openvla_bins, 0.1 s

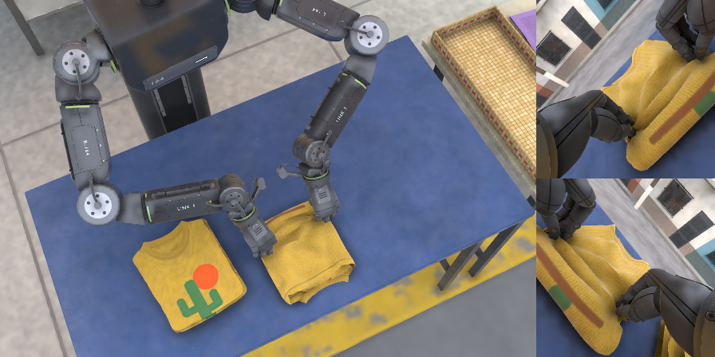R -5 167 1550, 3 43 90, 65 68 -35, 0, tips 12 32 105, 18 40 105, 3 41 107, -10 38 102, -23 39 91. L 128 96 1580, 4 44 90, -34 -84 42, 0, tips 13 -33 105, 18 -43 106, 3 -38 105, -11 -39 103, -23 -40 92. Base. Camera 2268, -4 -44 -90

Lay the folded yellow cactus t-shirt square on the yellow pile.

128 127 127 128 128 128 0 128 128 128 128 128 128 128 128 128 128 128 128 128 128 128 128 127 127 128 128 128 0 128 128 128 128 128 128 128 128 128 128 128 128 128 128 128 128 128 128
